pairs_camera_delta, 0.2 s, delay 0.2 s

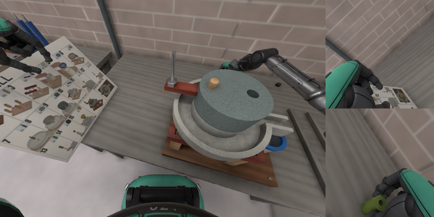R 335 -164 620, 0 56 83, -25 -80 55, 22, tips 15 25 125, 24 63 126, 6 61 126, -10 40 66, -22 40 59. L -330 -122 293, 11 35 93, -41 87 -28, 13, tips 15 -27 124, 15 -68 125, 7 -43 74, -10 -40 66, -22 -39 59. Base. Head 0 42. Camera 468, 0 -56 -83

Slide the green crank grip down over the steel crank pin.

R: position x=-2 y=-11 z=-18 rotation rx=+0.0 ry=-0.6 rz=-0.8 grip=-17 thumb thumb_x=+1 thumb_y=+18 thumb_z=-4 index index_x=-1 index_y=-9 index_z=-2 middle middle_x=+0 middle_y=-5 middle_z=-4 ring ring_x=+0 ring_y=+0 ring_z=-5 little little_x=+1 little_y=+1 little_z=-3 | L: position x=+0 y=+0 z=+0 grip=+1 thumb thumb_x=+0 thumb_y=+0 thumb_z=+0 index index_x=+0 index_y=+0 index_z=+0 middle middle_x=+0 middle_y=+0 middle_z=+0 ring ring_x=+0 ring_y=+0 ring_z=+0 little little_x=+0 little_y=+0 little_z=-1 | base forward=+0 left=+0 turn_left=+0.0 | head pan=+0.2 tilt=+0.0
